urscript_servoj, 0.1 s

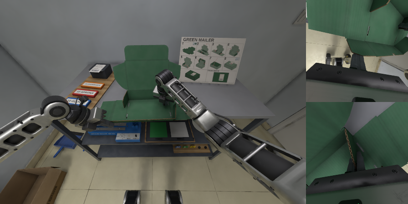R joints 46 3 -42 77 18 -103 62, 534 -71 17, 24 -12 -96, -40 -92 1, 3. L joints 12 58 -23 125 72 -72 45, 372 195 42, 23 -48 -85, 1 -87 49, 0. Torso joints 417. Base. Head 0 46. Camera 118 1 452, 70 0 -71, 0 -100 0
servoj([0.8064, 0.0595, -0.7356, 1.3403, 0.3210, -1.8055, 1.0771]) # right
rq_move(249) # right
servoj([0.2055, 1.0091, -0.3955, 2.1807, 1.2488, -1.2491, 0.7822]) # left
rq_move(255) # left
set_torso([0.417])
set_base([0.000, 0.000, 0.0000])
set_head([-0.0006, 0.7986])

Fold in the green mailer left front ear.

servoj([0.7913, 0.0655, -0.7284, 1.3120, 0.3305, -1.7644, 1.0674]) # right
rq_move(253) # right
servoj([0.4019, 0.8919, -0.4675, 2.0645, 1.2466, -1.3627, 0.7836]) # left
set_torso([0.416])
set_head([0.0019, 0.7967])
